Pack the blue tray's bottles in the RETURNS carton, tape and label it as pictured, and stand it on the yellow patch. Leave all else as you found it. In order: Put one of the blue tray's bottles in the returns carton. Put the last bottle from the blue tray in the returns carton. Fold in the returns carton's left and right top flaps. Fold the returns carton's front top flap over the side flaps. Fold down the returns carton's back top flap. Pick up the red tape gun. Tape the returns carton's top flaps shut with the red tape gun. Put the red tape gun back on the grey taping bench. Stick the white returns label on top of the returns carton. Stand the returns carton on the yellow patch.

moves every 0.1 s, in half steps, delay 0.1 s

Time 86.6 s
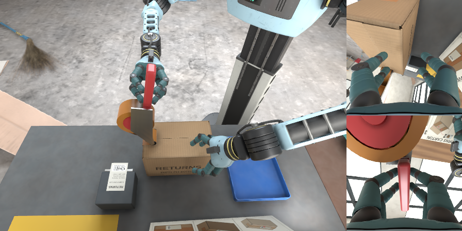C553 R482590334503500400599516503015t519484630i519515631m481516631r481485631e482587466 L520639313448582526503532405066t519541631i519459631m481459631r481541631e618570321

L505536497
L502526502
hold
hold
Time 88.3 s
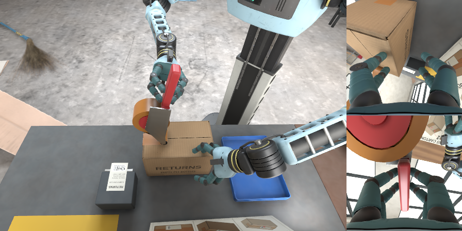C553 R496591335503500400597523503015t519484630i519515631m481516631r481485631e482587466 L521644310446579529504536407068t519541631i519457631m481459631r481541631e617574323

R580500504
R582500504499498506500 Li500506502
R582500504499498506500 Li500506501
R582500506
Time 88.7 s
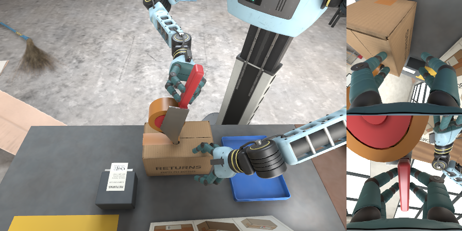C553 R508591335503500400596527503015t519484630i519515631m481516631r481485631e482587463 L521644310446579529504536407068t519541631i519457631m481459631r481541631e617574323

R582500506499500504500
R582500506499500504500 Li500506501
R582500504
R582500504499498504500
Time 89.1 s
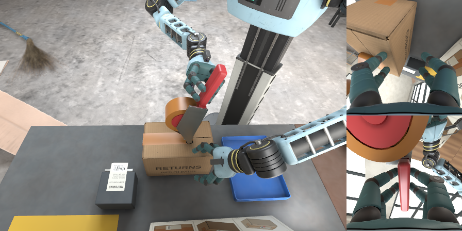C553 R521591336503500400596529503015t519484630i519515631m481516631r481485631e484590460 L521644310446579529504536407067t519541631i519458631m481459631r481541631e617574323

R582500504501498504500 Li500507500
R578500505501498504500
R572500505499500504500
R564500505499500504500
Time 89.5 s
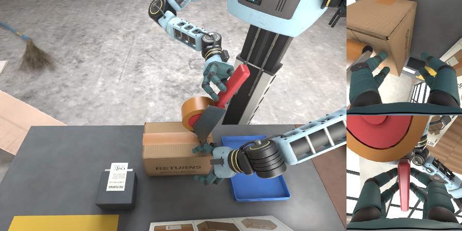C553 R534591336504500400595531504015t519484630i519515631m481516631r481485631e488593455 L521644310446579529504536407067t519541631i519458631m481459631r481541631e617574323

R558500504499500504500
R556502504499500508500 Li500507501
R558504504500500512500
R562508505499500518500
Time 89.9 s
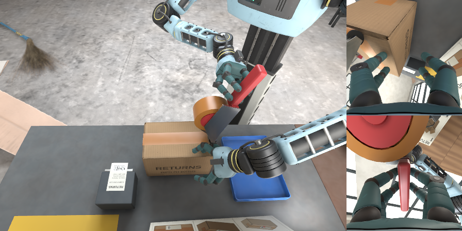C553 R543592337504500400594534503015t519484630i519516631m481516631r481485631e492596451 L521644310446579529504536407067t519541631i519458631m481459631r481541631e617574323

R564506505498500524500t500525487i500459472r500541470 Li500508501
R566510506498498526500
R566508506498498528500
R566512506500498530500 Li500509501
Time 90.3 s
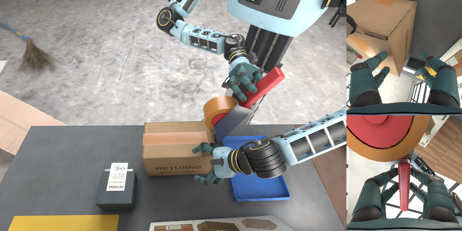C553 R553593337504500400589545503015t519485630i519516631m481516631r481484631e496598446 L521644310446579529504536407068t519541631i519457631m481459631r481541631e617574323

R564516505500500530500
R560524505500500530500
R554534504498500530500
R550542505498500530500e530508476
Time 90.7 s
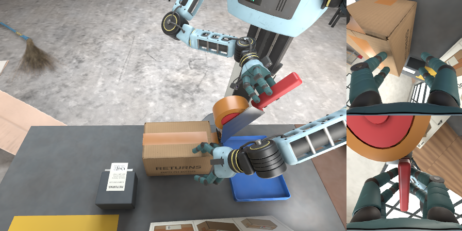C553 R563596337504501400582558503015t519485630i519516631m481516631r481484631e501600441 L521644310446579529504536407067t519541631i519458631m481459631r481541631e617574323

R546548505498500530500 L501510506494502499500i500509501
R546550505500500530500 Li500510501
R544550504500498530500
R536546505500498530500 Li500510500
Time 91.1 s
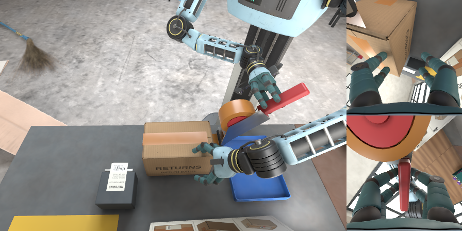C553 R570604338503500400572570503015t519485630i519516631m481515631r481484631e506602438 L521644310446579529503536407067t519541631i519458631m481459631r481541631e617574323

R522540503500498528500
R508530503500500526500
R498520502498500526500
R492510501498500526500
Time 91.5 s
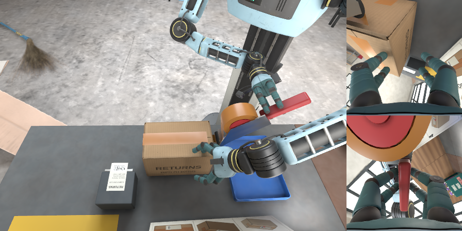C553 R574610338504500400561579503015t519485630i519516631m481515631r481484631e509603437 L521644310446579529503536407067t519541631i519458631m481459631r481541631e617574323

R492504501498500526500
R494504501498500524500
R496506501499500522500
R496514501499500518500t499523488i500457470
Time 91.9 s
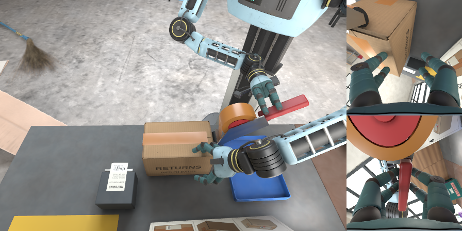C553 R573612338504500400552586502015t519486629i519518631m481515631r481483631e509602436 L521644310446579529503536407067t519541631i519458631m481459631r481541631e617574323

R496520501
R493526503
R493528503
R493530503
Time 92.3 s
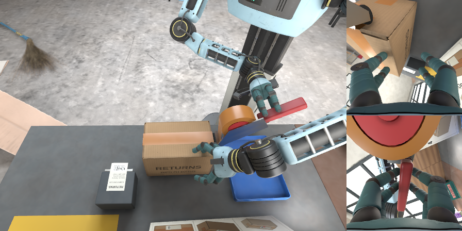C553 R574615338505500400549587502015t519487629i519518631m481514631r481483631e509602436 L521644310446579529504536407067t519541631i519458631m481459631r481541631e617574323

R494532501
R496532501t500521489m500460471r500543469
R494532501
R494528501
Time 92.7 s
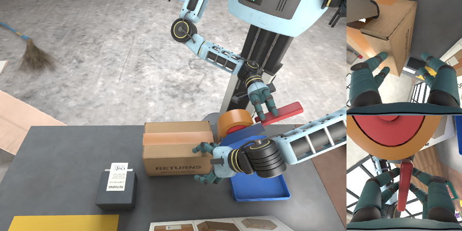C553 R574619338505500400549587502015t519487629i519518631m481514631r481483631e510603437 L521644310446579529504536407067t519541631i519458631m481459631r481541631e617574323

R494524501e505500495 Li500510501
R494516501e503498494
R494510501e501496494
hold
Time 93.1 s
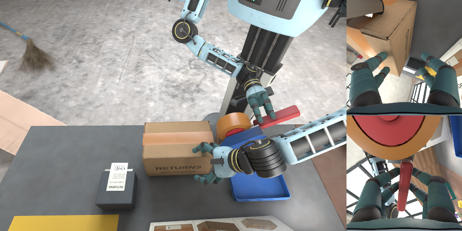C553 R574623338505500400549587502015t520487629i519518631m481514631r481483631e511604437 L521644310446579529504536407067t519541631i519458631m481459631r481541631e617574323

hold
hold
R488494502500502502500 Li500510500
R480488501500502498500
R470480500499502490500
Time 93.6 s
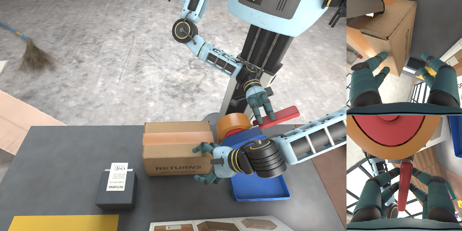C553 R573623338505500400550587502015t520487629i519518631m481514631r481483631e511603436 L521644310446579529503536407067t519541631i519458631m481459631r481541631e617574323

R460474500500502484500
R454470499501502478500 Li500510500
R452466499502502476500
R452466499502502476500
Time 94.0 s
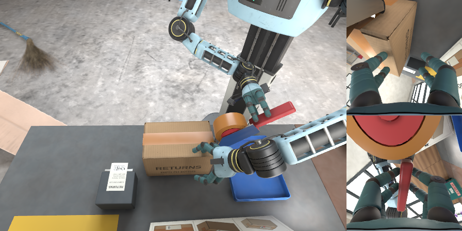C553 R568620338505501400560580503015t520487629i519518631m481514631r481483631e508603438 L521644310446579529503536407067t519541631i519458631m481459631r481541631e617574323

R452466499500502476500t499521490i500456469
R452466499500502476500
R454466499500502476500
R464472501501502482500
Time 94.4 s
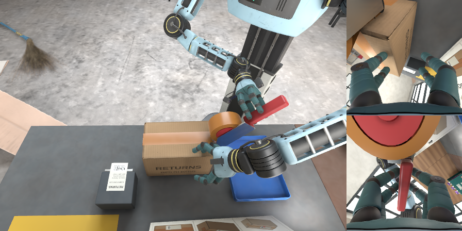C553 R562615337504501400572569504015t519487630i519518631m481514631r481483631e503601442 L521644310446579529503536407067t519541631i519458631m481459631r481541631e617574323

R478480501500502486500
R500490502499500490500
R522496503499500490500
R534500503499500490500
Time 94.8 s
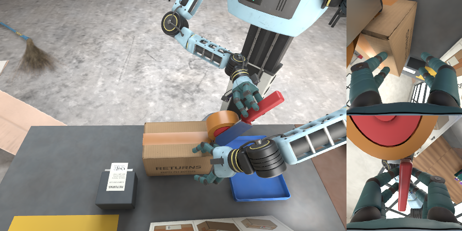C553 R559612337504500400579561504015t519486630i519517631m481514631r481483631e501600443 L521644310446579529503536407067t519541631i519458631m481459631r481541631e617574323

R536500503e524510485
R526500504e516506488 Li500511500
Re507502491
R506498503
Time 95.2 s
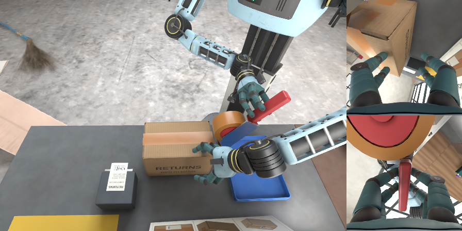C553 R564612337504500400582557503015t519486630i519517631m481515631r481483631e504602442 L521644311446579529503536407067t519541631i519458631m481459631r481541631e617574323

R502498502500500500500
hold
hold
R496488501500500500500t499523488i501457468m501460471r501543469 L502504502t500494500i500512500m500506500r500494500
R492476503500500498500 L502496502t500488500i500514500m500512500r500488500
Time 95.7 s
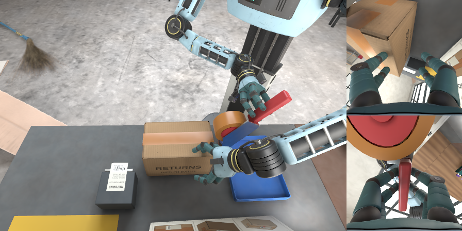C553 R564612338504500400582557503015t519486630i519517631m481515631r481483631e505603442 L521644311446579529503536407066t519541631i519459631m481459631r481541631e617574323

R483454506499500494500 L502480502t500488500i500513500r500488500
R475434506499500490500 L504464503494502497500t500488500m500512500r500488500
R468414509500500486500 L508446503495502495500t500488500i500512500m500513500r500488500
R462398511498502484500e457468504 L513432506495504491500t500488500i500512500m500513500r500488500
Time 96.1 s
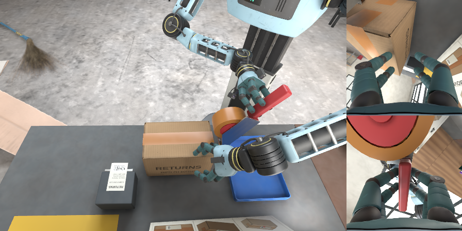C553 R562606338504501400585553504015t519485630i519517631m481515631r481483631e502601443 L521641310447580528503535406041t519527631i519469631m481472631r481528631e618573322

R449394515498502484500e450462509 L521426505496504487500t500494500i500512500m500506500r500490500
R435398517498502484500e443456516 L527424506495506481500t500495500i500511500m500506500r500495500
R413416517498500486500e434452535 L532426505495506477500i500505500r500496500
R392432520500500488500i501458469m501460471r501543469e427448556 L533428507496508475500t500497499i500502499m500504499r500497499
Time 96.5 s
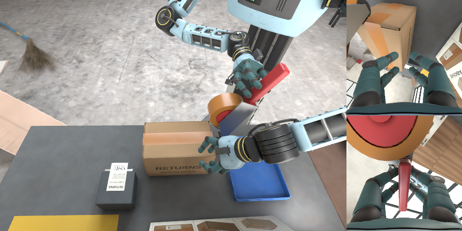C553 R553590339503501400590544503015t519485630i519516631m481515631r481483631e495596444 L525630311454584527504532405019t519517631i519482631m481482632r481518631e621566320

R367450523499500490500e426442578 L535428507494508475500t500499500i500502500m500501500r500498500
R353460527499500492500e430438593 L535428507494510475500i500501500
R348466530499498494500e436432604 L537430508494508475500
R353468537498496500500e448430608 L537436508495508477500
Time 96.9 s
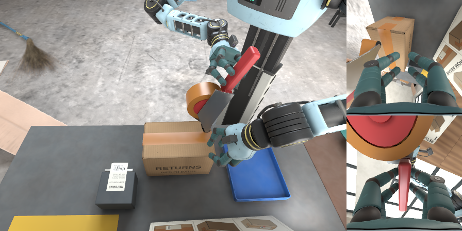C553 R533583342504501400592539504015t519485630i519516631m481515631r481483631e484588454 L530620311466591526504528404016t519516631i519484631m481484631r481516631e622559318

R369464550497490510500e457424613 L537444509495506481500
R389464565497484524500e469420617 L537456511494504485500
R417464583498474540500 L534468517493504491500
R437468598500468553500 L534480519492502497500
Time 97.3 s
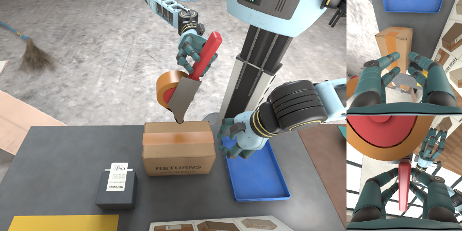C553 R513577350510500400590543509015t519485630i519516631m481514631r481483631e476576472 L536611312476594523504525403016t519516631i519484631m481483631r481516631e624554317

R453484610505462559500 L533486521492500501500
R460498617511460564500 L533490521492500503500
R464516622519460565500 L531492521491500505500
R461528626525460566500 L531494523491500505500
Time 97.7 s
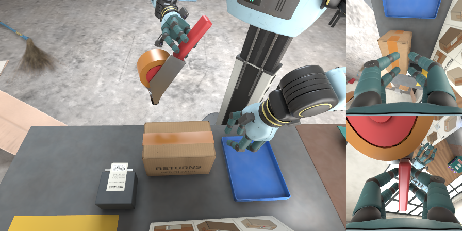C553 R505575367528508404570567526015t519485630i519516631m481514631r481483631e477563492 L541609315476595519503520402016t519516631i519484631m481483631r481516631e629552317

R459538627531462565500 L531494521491500505500
R454544631537466564500 L533494521491500505500
R450550634542468561500 L531492521491500505500
R448556636546472557500 L533492523491500505500
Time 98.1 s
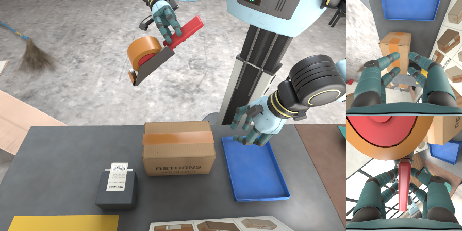C553 R499581386539535415538578549015t519485630i519516631m481514631r481483631e484550507 L545608318473595514503515401016t519516631i519484631m481483631r481516631e636552318

R445558638551476554500e550432546 L531492523491498505500
R443560637555480553500e545440535 L531492523491500505500
R441560639557484549500e544440529 L531494521491500505500
R441558639560486547500 L533494521491500505500
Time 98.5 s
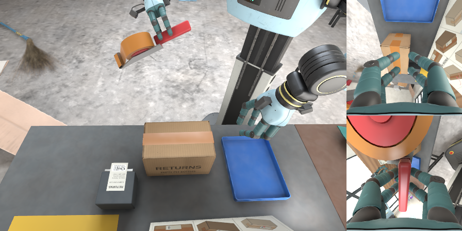C553 R491591408535566433509568572015t519485630i519516631m481514631r481483631e492540516 L550607321471595509503511401016t519516631i519483631m481483631r481516631e642551319

R441556639560492543500 L533494521491500505500
R443554641563494542500 L533494521491500505500
R445554641563498540500 L531492521491500505500
R447554640563500536500 L531494521492498503500
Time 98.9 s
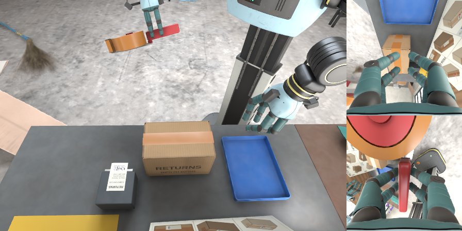C553 R481601430520590460493542591015t518485630i519516631m481514631r481483631e499531520 L554606324468595504503506400016t519516631i519484631m481484631r481516631e648551321

R451552628558504533500i501458470 L530494519492498503500
R457548613551504528500 L528496516493500503500
R469538586539504522500 L522496513495500503500
R479528564530504517500 L517496509496500501500
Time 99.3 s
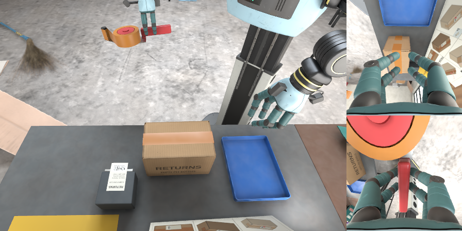C553 R473609451506599489490511599015t518484631i519515630m481514631r481483631e502524519 L559606327466594500503501400016t519516631i519484631m481484631r481516631e653550323

R491516537
Rt500526487i501459471m501461472
hold
hold
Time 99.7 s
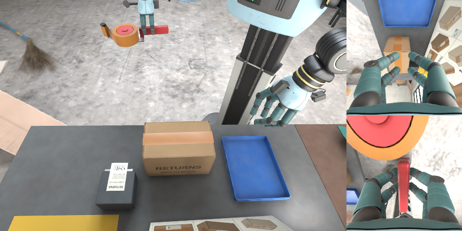C553 R471612457501600500492500600015t518484631i519515630m481514631r481483631e501522518 L560605327466594499503500400016t519516631i519483631m481484631r481516631e655550324

hold
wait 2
B501498503
B503492510
B507482522
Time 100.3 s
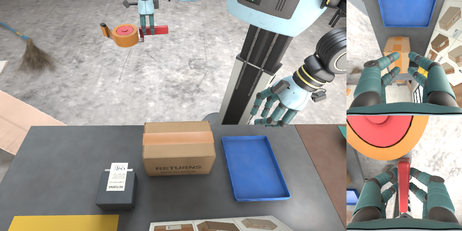C553 R470612457501600500491500600015t518484631i519515631m481514631r481483631e501522518 L560605327466594498504500400016t519516631i519483631m481484631r481516631e655550324

B511473534
B515464545
B519457554
B522450562
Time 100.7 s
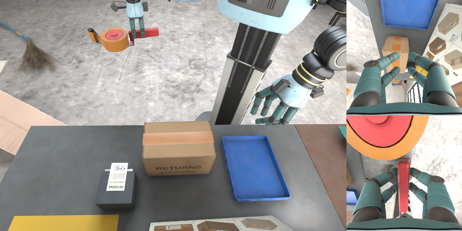C553 R457612448501600500481500598015t518484631i519515631m481514631r481483631e484522513 L560605329466594495514500401016t519516631i519483631m481484631r481516631e655550334

L500500502 B525445569
B527441575
B529438579
B529437580
